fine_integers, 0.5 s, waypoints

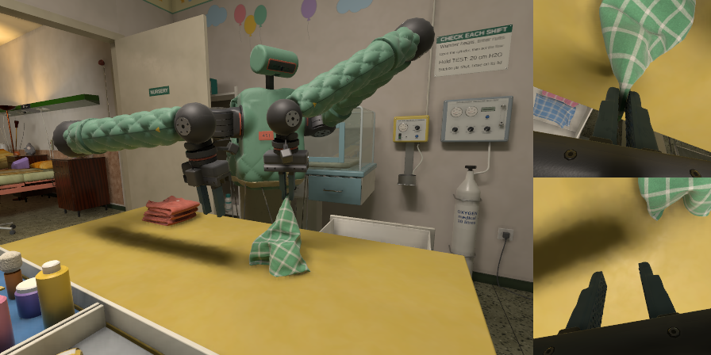R 686 -294 966, -13 14 -98, 73 68 0, 36. L 641 -94 980, -16 8 -98, -48 -88 0, 9. Base. Camera 1330 -298 1143, -97 20 -16, 21 98 -2
68557,-29361,96621,-11806,-27240,-1112,3574,64051,-9366,97968,-29948,7608,2726,944,0,0,0

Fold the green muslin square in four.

70255,-26192,95068,-11365,-27389,-1075,3574,60790,-6683,94344,-30205,8229,900,551,2,1,-3
